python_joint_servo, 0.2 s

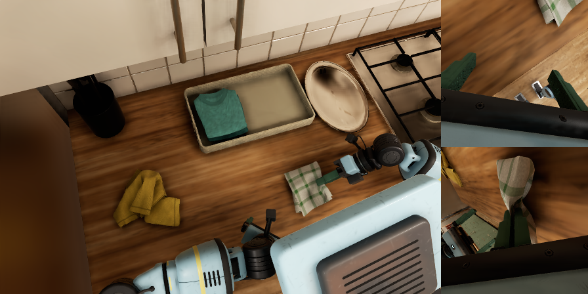R joints 103 53 -67 110 114 -62 50, 488 -116 964, 0 76 -65, -1 -65 -76, 3. L joints 136 46 -95 142 -103 66 -124, 394 86 965, 36 -37 -85, -72 -70 0, 110. Torso joints 363. Base. Camera 253 279 1944, 40 -13 -91, -29 -96 1
right.servo_j([1.791, 0.926, -1.164, 1.920, 1.982, -1.080, 0.873])
right.gripper.move(0.003)
left.servo_j([2.377, 0.806, -1.656, 2.477, -1.805, 1.152, -2.171])
left.gripper.move(0.110)
torso.move(0.363)
base.move(0.000, 0.000, 0.000)

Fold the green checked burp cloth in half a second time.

right.servo_j([1.829, 0.881, -1.158, 1.921, 1.968, -1.084, 0.938])
right.gripper.move(0.004)
